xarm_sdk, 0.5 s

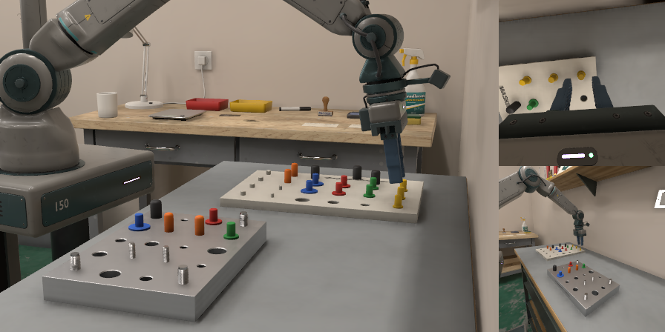R 696 150 75, 18 2 -98, 15 -99 0, 31. Camera 941 -878 315, -44 87 -22, 89 45 0
arm.set_servo_cartesian([696.1, 150.1, 74.5, 179.7, -10.2, 8.5])
arm.set_gripper_position(242)

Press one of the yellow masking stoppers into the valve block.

arm.set_servo_cartesian([698.3, 152.0, 61.9, 179.8, -10.3, 8.5])
